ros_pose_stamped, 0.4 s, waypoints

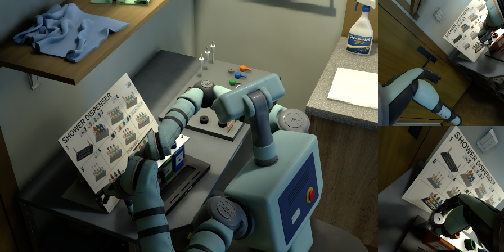R 473 102 124, 0 0 -100, 99 -17 0, 21, tips 11 23 104, 20 56 105, 6 57 105. L 302 384 315, 0 0 -100, -100 0 0, 81, tips 13 10 103, 18 -89 104, 3 -90 105. Base. Camera -396 1083 1329, 44 -65 -61, -84 -55 -2
right_pose: {position: {x: 0.4728, y: 0.1018, z: 0.1240}, orientation: {x: -0.766, y: -0.643, z: 0.003, w: 0.000}}
right_gripper: {position: 0.0215}
right_thumb: {thumb_x: 0.0109, thumb_y: 0.0226, thumb_z: 0.1043}
right_index: {index_x: 0.0200, index_y: 0.0564, index_z: 0.1048}
right_middle: {middle_x: 0.0057, middle_y: 0.0569, middle_z: 0.1051}
left_pose: {position: {x: 0.3017, y: 0.3843, z: 0.3148}, orientation: {x: 0.708, y: -0.707, z: -0.001, w: 0.001}}
left_gripper: {position: 0.0806}
left_thumb: {thumb_x: 0.0127, thumb_y: 0.0103, thumb_z: 0.1033}
left_index: {index_x: 0.0178, index_y: -0.0890, index_z: 0.1043}
left_middle: {middle_x: 0.0034, middle_y: -0.0895, middle_z: 0.1052}
base: {forward: 0.0000, left: 0.0000, turn_left: 0.000}

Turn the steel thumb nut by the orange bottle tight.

right_pose: {position: {x: 0.4732, y: 0.1013, z: 0.1254}, orientation: {x: -0.798, y: -0.603, z: 0.001, w: -0.003}}
right_gripper: {position: 0.0263}
right_thumb: {thumb_x: 0.0119, thumb_y: 0.0211, thumb_z: 0.1042}
right_index: {index_x: 0.0201, index_y: 0.0589, index_z: 0.1047}
right_middle: {middle_x: 0.0057, middle_y: 0.0588, middle_z: 0.1051}
left_pose: {position: {x: 0.3020, y: 0.3836, z: 0.3149}, orientation: {x: 0.707, y: -0.707, z: 0.000, w: 0.001}}
